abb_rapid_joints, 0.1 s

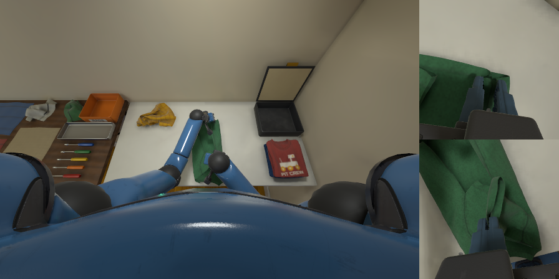R joints -48 -13 133 -13 -103 55, 326 -18 114, 36 7 -93, -19 -97 -14, 3. L joints -19 17 80 11 -63 26, 621 -11 37, 47 -34 -82, 5 -91 40, 18. Torso joints 670. Base. Head 0 63. Camera 94 0 796, 45 0 -89, 0 -100 0
T_ROB_R: MoveAbsJ [-47.9,-13.0,133.4,-13.3,-102.8,55.3], vmax, fine, tool0;
T_ROB_R: g_MoveTo 2.8;
T_ROB_L: MoveAbsJ [-19.1,17.2,79.7,10.6,-63.4,26.2], vmax, fine, tool0;
T_ROB_L: g_MoveTo 17.6;
Set_torso [670.0];
Set_base [0.0,0.0,0.0];
Set_head [0.1,62.9];

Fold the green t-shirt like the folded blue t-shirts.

T_ROB_R: MoveAbsJ [-47.9,-13.0,133.4,-13.3,-102.8,55.4], vmax, fine, tool0;
T_ROB_R: g_MoveTo 0.3;
T_ROB_L: MoveAbsJ [-16.4,15.8,82.9,12.4,-65.8,23.2], vmax, fine, tool0;
T_ROB_L: g_MoveTo 21.6;
